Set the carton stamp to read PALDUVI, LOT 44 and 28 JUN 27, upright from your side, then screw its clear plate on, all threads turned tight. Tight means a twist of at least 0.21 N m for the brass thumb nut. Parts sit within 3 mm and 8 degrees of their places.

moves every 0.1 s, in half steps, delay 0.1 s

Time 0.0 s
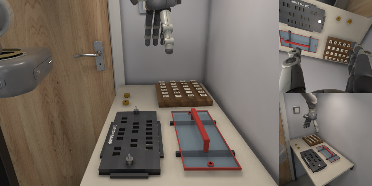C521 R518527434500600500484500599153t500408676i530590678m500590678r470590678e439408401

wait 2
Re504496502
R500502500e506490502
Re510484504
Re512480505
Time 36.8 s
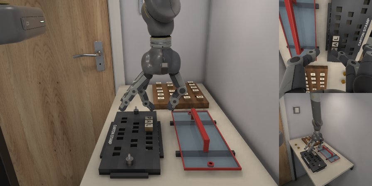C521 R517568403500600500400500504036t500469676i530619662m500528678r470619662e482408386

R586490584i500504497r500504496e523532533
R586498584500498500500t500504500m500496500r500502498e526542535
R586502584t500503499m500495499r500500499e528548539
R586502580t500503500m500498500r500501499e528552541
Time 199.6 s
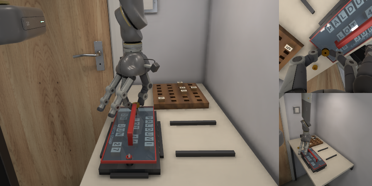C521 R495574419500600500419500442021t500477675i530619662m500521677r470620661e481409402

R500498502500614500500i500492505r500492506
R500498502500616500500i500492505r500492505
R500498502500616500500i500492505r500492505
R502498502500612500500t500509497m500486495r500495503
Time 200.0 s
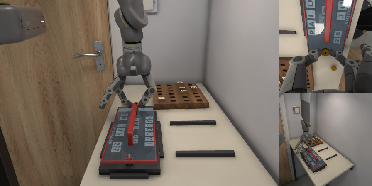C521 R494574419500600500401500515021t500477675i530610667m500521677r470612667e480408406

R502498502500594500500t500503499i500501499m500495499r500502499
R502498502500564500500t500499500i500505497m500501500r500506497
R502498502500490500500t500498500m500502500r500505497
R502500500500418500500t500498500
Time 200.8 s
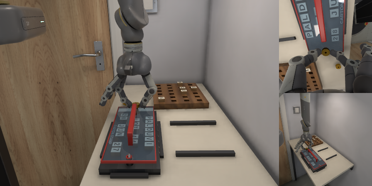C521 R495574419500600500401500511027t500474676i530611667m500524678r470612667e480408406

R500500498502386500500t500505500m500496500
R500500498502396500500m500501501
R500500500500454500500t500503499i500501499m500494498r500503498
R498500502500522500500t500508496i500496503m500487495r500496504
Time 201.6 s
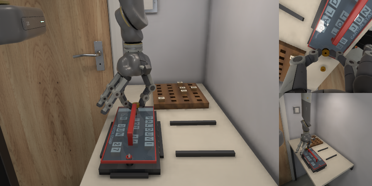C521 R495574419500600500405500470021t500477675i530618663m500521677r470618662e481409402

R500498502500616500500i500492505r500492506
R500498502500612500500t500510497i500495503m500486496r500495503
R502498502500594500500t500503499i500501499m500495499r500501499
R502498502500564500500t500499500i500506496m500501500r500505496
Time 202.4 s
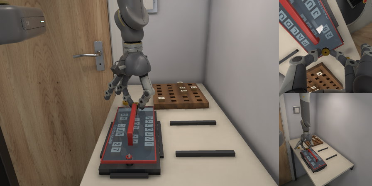C521 R495574420500600500415500553026t500475676i530613666m500524678r470614665e479408408

R500500500500384500500m500500499
R500500500500384500500t500504500i500511491m500497500r500510492
R500500498500386500500m500496500
R500500498500398500500t500501500m500500501
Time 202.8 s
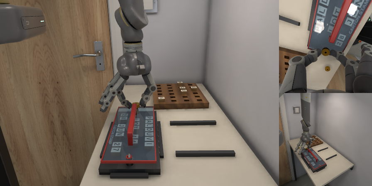C521 R495574419500600500410500456026t500475676i530618662m500524678r470619661e482409401

R500500500500456500500t500504498i500501499m500493497r500500499
R500500500500522500500t500509496i500493506m500486494r500493505
R498500502500572500500t500512495m500482493r500492506
R498498502500604500500i500492506r500492506
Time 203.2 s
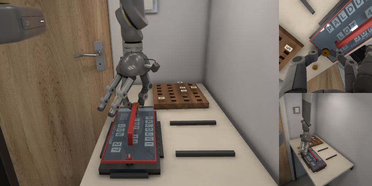C521 R495574419500600500423500436022t500476675i530622659m500521677r470621660e482409399

R500498502500616500500t500512496i500492506m500483494r500492506
R500498502500616500500i500492506r500492505
R500498502500614498500i500492505r500492505
R500498502500612498500t500509497i500495503m500487495r500495503
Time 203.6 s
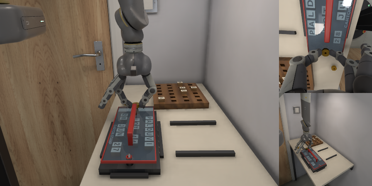C521 R494574419500600500401500515021t500477675i530612667m500521677r470611667e480408405

R502498502500596500500t500503499i500501499m500495499r500502499
R502498502500564500500t500499500i500506496m500501500r500505497
R502498502500490500500t500498500m500502500
R502498502500418500500
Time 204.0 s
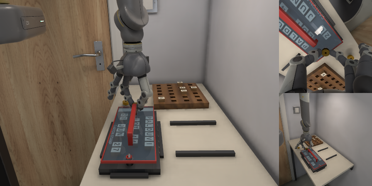C521 R494574419500600500435500576023t500477675i530610668m500522677r470610668e479408410

R500500500500388500500
R498500498500384500500
R498500498500384500500e507502476
R500500500500386500500t500503501i500512491m500498501r500513491
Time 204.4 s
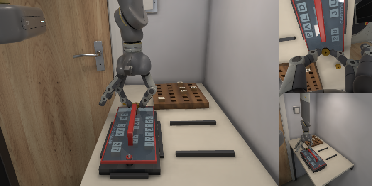C521 R494574419500600500401500511026t500475675i530613666m500524677r470612666e480408406

R500500500500386500500t500504501m500497501
R500500500500396500500t500499500m500501500e510506466
R500500500500454500500t500504498i500501499m500493497r500501499
R500500500500522500500t500509496i500496503m500486495r500496503
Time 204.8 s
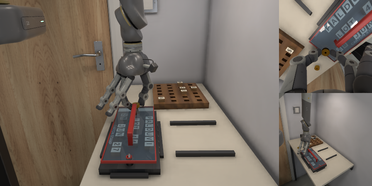C521 R495574419500600500427500431024t500476676i530623658m500523678r470623658e482409399

R500500500500574500500t500513495i500492506m500482493r500492506
R500498500500604500500i500491507r500491507
R500498500500614500500t500513496i500494504m500482494r500494504
R500498500500616500500t500512496i500498502r500497502
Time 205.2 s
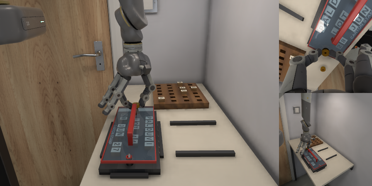C521 R495574419500600500405500470021t500477675i530612667m500521677r470612667e481409402

R500498502500616500500
R500498502500612500500t500509497i500501499m500486495r500502499
R502498502500594500500t500503499m500495499
R502498502500572500500t500499500i500498501m500501500r500502499
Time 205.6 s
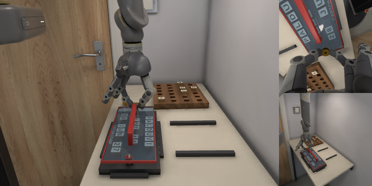C521 R494574419500600500417500556021t500477675i530609670m500521677r470605672e479408408

R502498500500540500500t500498500i500500501m500502500
hold
R500500500500500500500m500501499
hold
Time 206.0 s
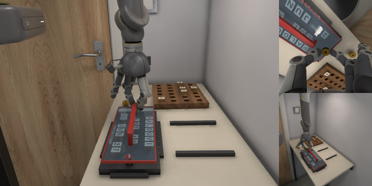C521 R495574419500600500441500581026t500475676i530608670m500524678r470606671e479408409

R500500500500490500500
R498500500500450500500
R498500500500406500500
R498500498500388500500t500499499i500502499m500499500r500503498e504500490
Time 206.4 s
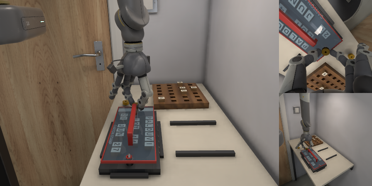C521 R495574420500600500428500570026t500475676i530607671m500524677r470606672e479408408

R500500500500384500500
R500500500500384500500
R500500498500386500500t500503501i500516487m500499502r500517487
R500500498500386500500i500516487m500498501r500517486
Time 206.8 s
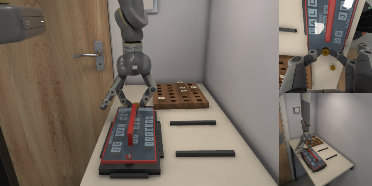C521 R494574420500600500401500488026t500474675i530609670m500523677r470607671e481408404

R500500500502396500500t500500501m500499500
R500500502502454500500t500504498i500501499m500491497r500504497
R500500500500522500500t500509496i500492506m500485494r500492506
R500500502500574500500t500511495i500492506m500483493r500492506
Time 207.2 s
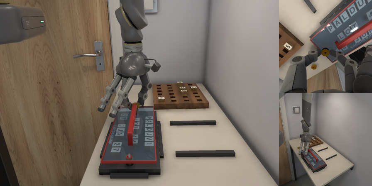C521 R495574419500600500429500429024t500475676i530623658m500522677r470623658e483409397

R500498502500604500500t500513496i500492506m500482494r500492506
R500498500500614500500i500492505m500482494r500492505
R500498500500616500500i500492505r500492505
R500498502498616500500i500492505m500482493r500492505
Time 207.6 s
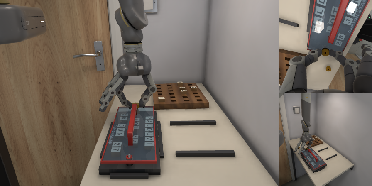C521 R494574419500600500400500504021t500477675i530611667m500521677r470612667e480408405

R502498502498612500500t500509497m500486495
R502498500500594498500t500503499i500501499m500495499r500501499
R502498500500564498500t500499500i500505497m500501500r500505497
R502498500500490500500t500498500m500502500
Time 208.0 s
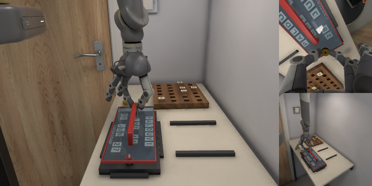C521 R494574419500600500428500569021t500477675i530606670m500521678r470606670e479408409

R502500500500418500500t500498500
R500500500500388500500
R498500498500382500500
R498500498500382500500m500499499e507502476
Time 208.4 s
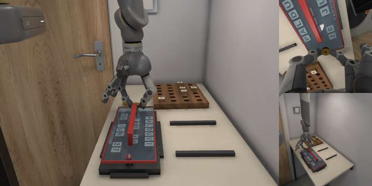C521 R495574420500600500406500534027t500474676i530611667m500524678r470611667e480408407

R500500498500386500500t500504500i500514490m500496500r500513490
R500500500500386500500m500500501
R500500500500396500500t500501500m500499500
R500500500500454500500t500504498i500501499m500492497r500501499
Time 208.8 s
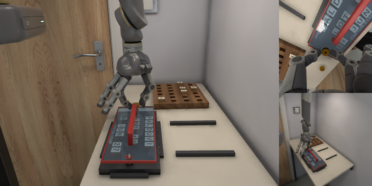C521 R495574419500600500416500446025t500476676i530622659m500523678r470620660e482409400

R498500500500522500500t500509496i500496503m500485494r500494505
R498500502500574500500t500512496i500492506m500481493r500492506
R500498502500604500500t500511496i500491507m500483494r500492506
R500498502500614500500t500512496i500494504m500482494r500492506
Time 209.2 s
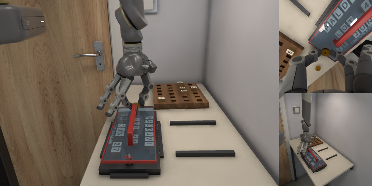C521 R495574419500600500413500450021t500477675i530616664m500521677r470619662e482409400

R500498502500616500500t500512496i500498502r500492505
R500498502500616500500m500482493r500492505
R502498502500612500500t500509497i500501499m500486495r500495503
R502498502500594500500t500503499m500495498r500502499
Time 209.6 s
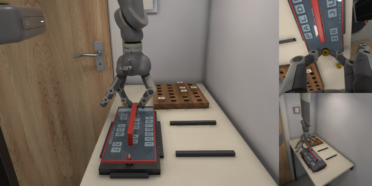C521 R494574419500600500407500537021t500477675i530608670m500521677r470609668e480408406

R502498502500564500500t500499500i500498501m500501500r500505497
R502498502500490500500t500498500i500500501m500502500
R502500500500418500500t500498500m500502500
R500500498500388500500e502500490
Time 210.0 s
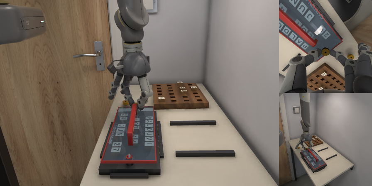C521 R494574420500600500428500569024t500475675i530608670m500523678r470611667e479408408

R498500500500384500500
R498500500500382500500
R500500498500384500500t500503500i500516487m500497500r500512491
R500500498502384500500t500504500i500518486m500496500
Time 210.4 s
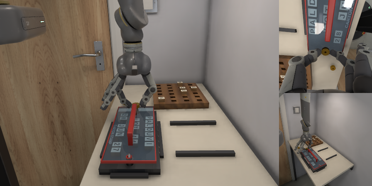C521 R494574420500600500401500488027t500474676i530607671m500524678r470612666e481408404

R500500500502396500500t500499500m500501500r500510492
R500500500500456500500t500504499i500508493m500494498r500502499
R500500500500522500500t500508497i500499501m500486495r500493506
R500500502500572500500t500513496i500493505m500481493
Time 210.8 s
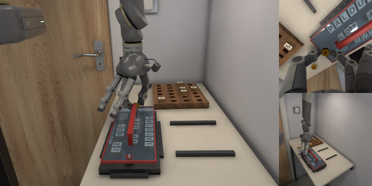C521 R495574419500600500429500430025t500475676i530622659m500523678r470624658e483410397

R500498500500604500500i500491507r500492506
R500498502500616500500t500513496i500492506m500481493r500492506
R500500502500616500500i500492505r500492506
R500498502500614500500i500492505r500492505
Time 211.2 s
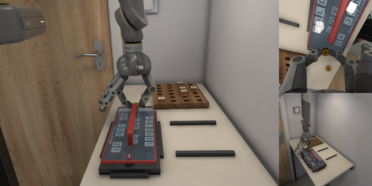C521 R494574419500600500400500493021t500477675i530614666m500521677r470615665e481409403

R500498502500612500500t500509497i500496503m500486495r500495503
R502500500498596500500t500503499i500502499m500495499r500502499
R502498500498564500500t500499500i500505497m500501500r500506496
R502498502500490500500t500498500m500502500
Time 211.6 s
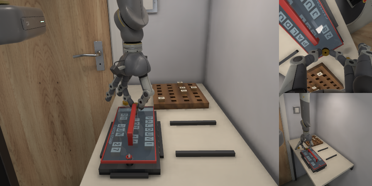C521 R494574419500600500428500569021t500477675i530608670m500521677r470608669e479408409

R500500500500416500500t500498500r500502498
R500500498500386500500r500501499
R498500498500384500500r500500499
R500500500500384500500
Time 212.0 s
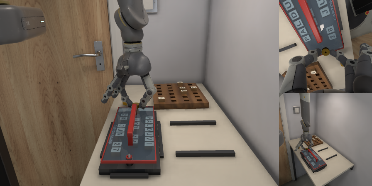C521 R495574419500600500405500533027t500474676i530612668m500524678r470608670e480408406

R500500500500386500500t500504500i500513489m500497500r500518486e509504470
R500500500500386500500t500505500m500496500
R500500498500398500500t500499500m500501500
R500500498500456500500t500504499i500502498m500493498r500507494
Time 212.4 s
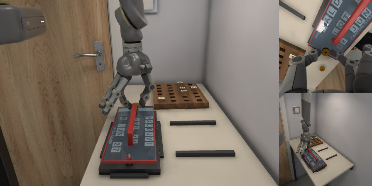C521 R495574420500600500416500446025t500476676i530620661m500523678r470617664e482409399

R500500500500522500500t500509497i500493506m500486495r500498502
R498500502500572500500t500513495m500481493r500492506
R500500502500604500500i500492506r500490508e488494538
R500498502500614500500t500513495i500492506m500481493r500492506
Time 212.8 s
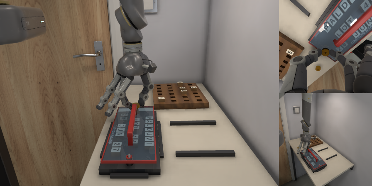C521 R495574419500600500413500450021t500477676i530619662m500521677r470620661e482409399

R500498502500614500500i500492506r500492506
R500498502500616500500i500492505r500492505
R500498502500612500500t500510497i500495503m500485495r500495503
R502498502500594498500t500503499i500501499m500495499r500502499
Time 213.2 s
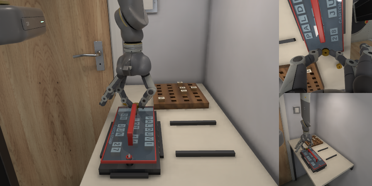C521 R494574419500600500407500537021t500477675i530610669m500521677r470610669e480408406

R502498502500572498500t500499500i500506496m500501500r500506496
R502498502500540500500t500498500m500502500
Rt500498500m500502500
Rr500502498
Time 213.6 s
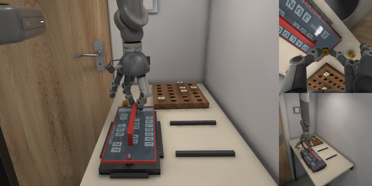C521 R495574420500600500441500581025t500475676i530612666m500523678r470609669e479408409

Rr500502498
Rr500505496
R500500498500500500500t500499500i500502499r500508494
Ri500504497m500501500
R498500498t500499500i500505496
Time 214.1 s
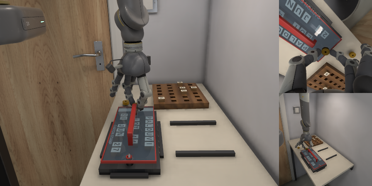C521 R495574420500600500441500581027t500474676i530614665m500524678r470608670e479408409

hold
R500500498t500499500i500505496r500505496
Ri500505496m500501500r500514489
Ri500505496
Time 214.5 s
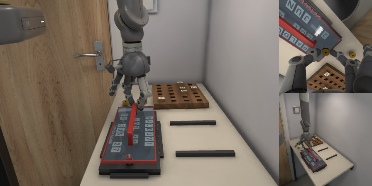C521 R494574419500600500441500581028t500473676i530619662m500524678r470610669e479408409

R500500500500474500500r500512491
R500500500500426500500
R498500500500394500500i500501499r500503497
R498500498500384500500i500501499
